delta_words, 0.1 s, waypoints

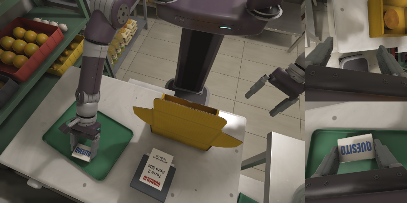R -276 649 157, -22 74 -64, -95 0 32, 73. L 367 541 289, -50 80 -33, -79 -26 55, 94. Base. Camera 682, -2 87 49, 100 3 0

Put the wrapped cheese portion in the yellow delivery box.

R right 29 up 59 away 47 tipaway 0 close 3 L left 40 up 82 near 18 tipnear 6 cw 13 tipright 2 B501501500
